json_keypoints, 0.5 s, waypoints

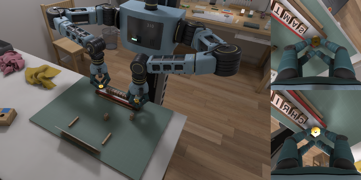R 347 -129 52, 0 0 -100, 68 -73 0, 19, tips 19 -18 131, 19 17 131, -19 10 129, -19 -10 129. L 377 108 52, 0 0 -100, -67 74 0, 19, tips 18 18 130, 19 -17 131, -19 -8 128, -19 7 128. Base. Camera 915 352 659, -67 -32 -66, -46 89 4
{"right": {"points": [346.5, -129.0, 171.6, 333.7, -114.9, 51.5, 360.0, -143.1, 51.6], "thumb": [18.7, -17.6, 130.8], "index": [18.6, 17.2, 130.7], "middle": [-18.6, 9.9, 128.7], "ring": [-18.6, -10.3, 128.6]}, "left": {"points": [377.0, 107.9, 171.7, 363.7, 122.3, 51.7, 389.8, 93.5, 51.7], "thumb": [18.4, 17.6, 130.4], "index": [18.6, -17.5, 130.9], "middle": [-18.6, -8.5, 128.0], "ring": [-18.6, 7.4, 127.8]}, "base": [0.0, 0.0, 0.000]}

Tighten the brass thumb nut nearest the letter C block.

{"right": {"points": [342.0, -121.0, 172.2, 336.8, -102.9, 52.1, 347.4, -139.9, 52.3], "thumb": [18.7, -18.9, 130.7], "index": [18.6, 18.1, 130.4], "middle": [-18.6, 10.4, 128.5], "ring": [-18.6, -10.5, 128.5]}, "left": {"points": [371.6, 111.9, 173.9, 350.4, 123.4, 53.9, 393.2, 101.3, 53.9], "thumb": [18.4, 23.4, 130.5], "index": [18.6, -23.2, 131.0], "middle": [-18.6, -15.7, 128.5], "ring": [-18.6, 14.6, 128.3]}, "base": [0.0, -0.1, 0.000]}
